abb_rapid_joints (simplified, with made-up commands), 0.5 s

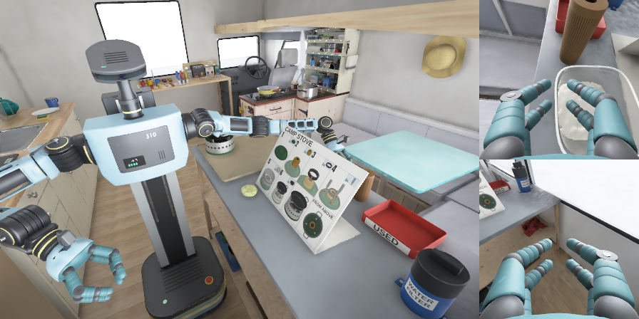R joints 73 68 -72 120 78 -38 100, 542 -130 189, 60 60 -54, 71 -71 0, 20, tips 18 -18 131, 19 19 131, -19 18 131, -19 -18 131. L joints -17 69 45 40 99 -74 27, 346 767 60, 71 -5 -70, 4 -99 12, 22, tips 19 19 131, 19 -19 131, -19 -19 131, -19 19 131. Torso joints 642. Base. Camera 922 13 637, -79 35 -51, 44 90 -6
T_ROB_R: MoveAbsJ [73.2,67.9,-72.0,119.9,77.6,-37.9,99.6], v10, fine, tool0;
T_ROB_R: g_MoveTo 20.2;
T_ROB_R: Set_thumb [18.5,-17.9,130.8];
T_ROB_R: Set_index [18.6,18.6,131.1];
T_ROB_R: Set_middle [-18.6,18.5,131.2];
T_ROB_R: Set_ring [-18.6,-18.2,130.9];
T_ROB_L: MoveAbsJ [-17.0,68.9,45.5,39.7,99.2,-73.6,27.1], v10, fine, tool0;
T_ROB_L: g_MoveTo 21.9;
T_ROB_L: Set_thumb [18.6,19.0,131.0];
T_ROB_L: Set_index [18.6,-19.1,131.3];
T_ROB_L: Set_middle [-18.6,-18.9,131.3];
T_ROB_L: Set_ring [-18.6,19.1,131.2];
Set_torso [642.4];
Set_base [0.0,0.0,0.0];

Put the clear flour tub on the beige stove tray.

T_ROB_R: MoveAbsJ [73.2,67.8,-72.0,119.8,77.7,-37.9,99.6], v10, fine, tool0;
T_ROB_R: g_MoveTo 20.0;
T_ROB_R: Set_thumb [18.5,-17.2,131.1];
T_ROB_R: Set_index [18.6,18.5,131.2];
T_ROB_R: Set_middle [-18.6,19.0,130.6];
T_ROB_R: Set_ring [-18.6,-18.2,131.0];
T_ROB_L: MoveAbsJ [-15.6,68.7,43.7,38.7,99.4,-73.0,26.2], v20, fine, tool0;
T_ROB_L: g_MoveTo 9.5;
T_ROB_L: Set_thumb [18.6,7.0,130.0];
T_ROB_L: Set_index [18.6,-8.1,130.3];
T_ROB_L: Set_middle [-18.6,-7.9,130.3];
T_ROB_L: Set_ring [-18.6,8.1,130.2];
Set_base [-0.1,0.0,0.0];
